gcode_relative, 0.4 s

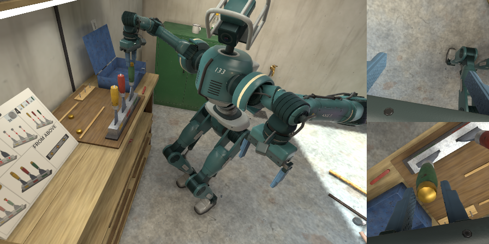R 365 -332 1035, 0 -1 -100, 85 53 0, 36. L 310 471 1043, 0 0 -100, 0 -100 0, 110. Base. Camera 755 639 1481, -50 -61 -61, -82 55 13

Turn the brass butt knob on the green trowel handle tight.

T1 G91 G1 X-0.2 Y0.0 Z0.4 A-0.1 B0.4 C47.7 S36.2
